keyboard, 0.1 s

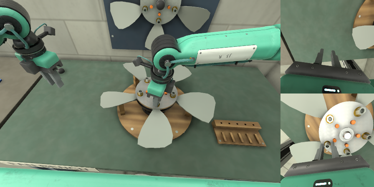R 65 398 298, 0 100 0, 42 0 91, 24. L -303 328 326, 0 100 0, 94 0 -34, 26. Base. Head 3 50. Camera 533, 0 77 64, 100 0 0

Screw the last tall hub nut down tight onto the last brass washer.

R> r1 q13
